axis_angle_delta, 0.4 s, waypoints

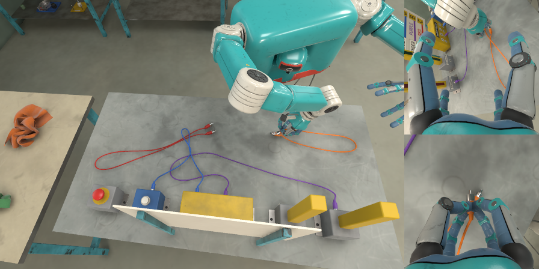R 341 -130 74, -13 -38 -91, -71 68 -18, 5, tips 0 -5 117, 5 0 116, 0 13 121, -16 0 122. L 439 96 270, -14 -79 -59, -98 20 -3, 126, tips 0 73 123, 73 0 123, 0 -73 123, -73 0 123. Base. Camera 694 -505 860, -48 7 -87, 27 96 -7

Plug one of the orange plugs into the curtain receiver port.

right position: 5.4 -1.9 0.8; rotation: 0.37 -0.13 0.92 26.2; gripper: 0.0; thumb: 0.0 1.3 -1.0; index: -2.2 0.0 -1.9; middle: 0.0 -3.0 -2.4; ring: 3.4 0.0 -2.7
left position: 0.0 0.0 0.0; rotation: 0.32 -0.95 -0.05 0.1
base: 0.0 0.0 0.0
